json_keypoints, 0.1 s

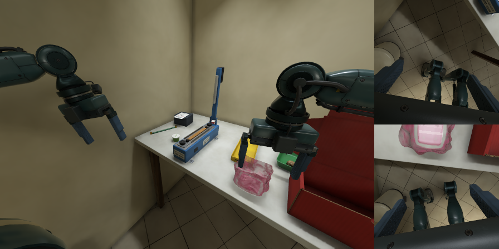R 408 -85 195, 0 0 -100, 0 -100 0, 110. L 345 369 231, 11 -19 -98, 18 -96 20, 110. Base. Head 19 25. Camera 116 29 428, 86 29 -43, 32 -95 0
{"right": {"points": [407.7, -85.5, 315.0, 407.7, -20.4, 195.1, 407.7, -150.4, 195.0]}, "left": {"points": [332.1, 390.9, 348.0, 356.5, 306.0, 244.0, 333.5, 431.2, 217.6]}, "base": [0.0, 0.0, 0.000], "head": [0.324, 0.440]}

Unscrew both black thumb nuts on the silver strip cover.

{"right": {"points": [407.8, -85.4, 314.9, 407.8, -20.4, 195.0, 407.8, -150.4, 194.9]}, "left": {"points": [329.6, 412.3, 328.4, 361.3, 318.8, 234.2, 334.0, 439.6, 194.8]}}
